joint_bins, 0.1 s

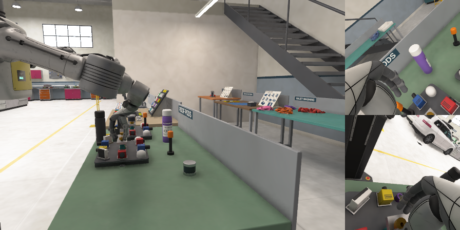R joints 62 37 -70 107 102 -68 -62, 485 -9 106, 0 0 -100, -70 72 0, 36, tips 14 23 135, 26 75 135, 7 76 135, -11 44 70. L joints 50 93 -62 124 66 -42 37, 587 392 258, 0 0 -100, -94 35 1, 45, tips 14 -20 134, 26 -81 136, 7 -82 136, -11 -43 71. Torso joints 764. Base. Camera 422 -1014 349, 30 94 -15, 95 -30 -1

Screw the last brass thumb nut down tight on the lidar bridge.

127 129 127 134 125 130 133 83 128 128 128 128 128 128 128 128 128 128 128 128 128 128 128 128 128 128 128 110 128 128 128 128 128 128 128 128 128 128 128 128 128 128 128 128
